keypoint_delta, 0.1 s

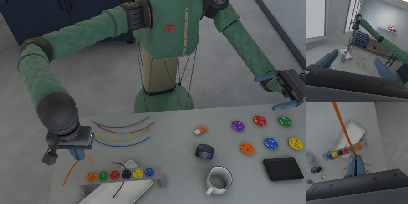R -218 641 305, 0 100 -6, -100 0 1, 3. L 380 587 506, -97 7 -24, -24 -8 97, 110. Camera 942, 0 78 62, 100 0 0

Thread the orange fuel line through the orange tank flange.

R500500497504500501495500501 L500500500
